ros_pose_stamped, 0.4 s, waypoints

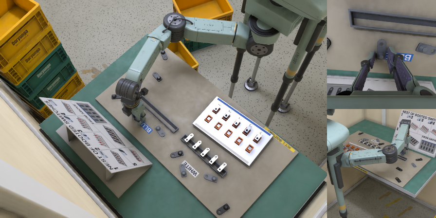R 778 -210 29, 0 0 -100, -4 100 0, 32. Base. Camera 1084 375 1376, -27 -35 -90, -68 73 -8
pose: {position: {x: 0.7783, y: -0.2100, z: 0.0286}, orientation: {x: -0.020, y: 1.000, z: 0.000, w: 0.000}}
gripper: {position: 0.0319}
base: {forward: 0.0000, left: 0.0000, turn_left: 0.000}

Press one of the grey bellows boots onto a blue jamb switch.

pose: {position: {x: 0.7782, y: -0.2101, z: 0.0280}, orientation: {x: -0.020, y: 1.000, z: 0.000, w: 0.000}}
gripper: {position: 0.0219}
